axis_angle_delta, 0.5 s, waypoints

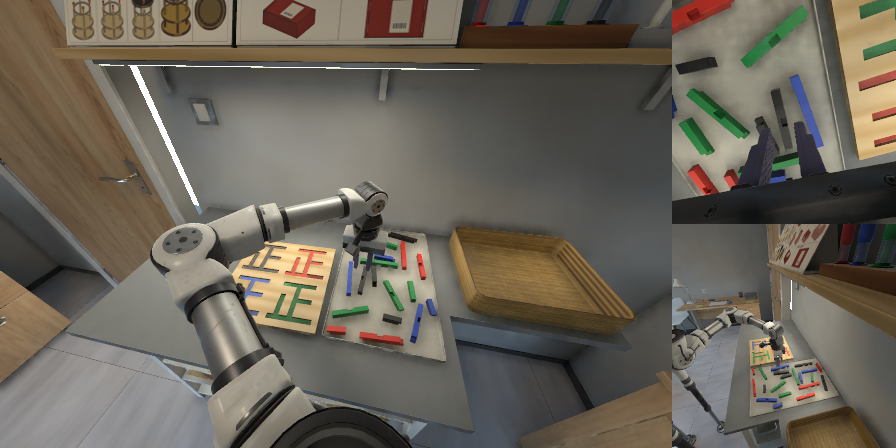R 701 -49 104, 0 1 -100, 21 98 1, 24. Base. Head 3 38. Camera 256 4 599, 79 4 -62, 5 -100 0

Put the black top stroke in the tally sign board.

position: 0.6 -1.0 -1.9; rotation: -0.73 -0.37 -0.57 0.8
base: 0.0 0.0 0.0
